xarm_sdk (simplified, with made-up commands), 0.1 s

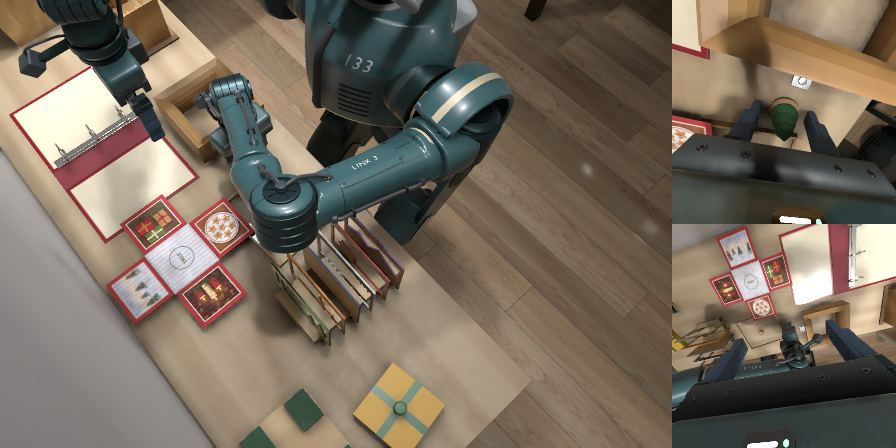R 424 -82 319, 0 0 -100, 0 -100 0, 110. L 278 -81 15, 0 0 -100, -99 -10 0, 60. Base. Camera 494 489 993, -25 -33 -91, -79 62 -1
right.set_servo_cartesian([424.4, -82.1, 319.0, -180.0, 0.0, 0.0])
right.set_gripper_position(850)
left.set_servo_cartesian([278.4, -81.0, 14.6, -179.8, -0.2, -84.1])
left.set_gripper_position(463)
base.move(0.0, 0.0, 0.0)

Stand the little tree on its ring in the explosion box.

left.set_servo_cartesian([277.7, -80.4, 14.9, -179.8, -0.1, -84.1])
left.set_gripper_position(277)
base.move(-0.2, 0.2, 0.0)
